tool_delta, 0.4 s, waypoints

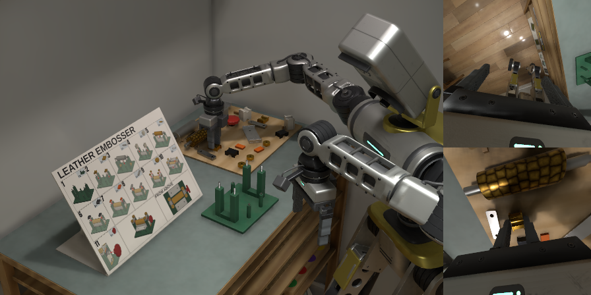R -31 1012 1725, 0 100 0, 55 0 84, 26. L 185 781 992, 0 100 0, -32 0 95, 110. Base. Camera 1045, 0 51 86, 100 1 0

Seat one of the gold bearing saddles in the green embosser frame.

R454470455500500501474 L500500500 B500500500
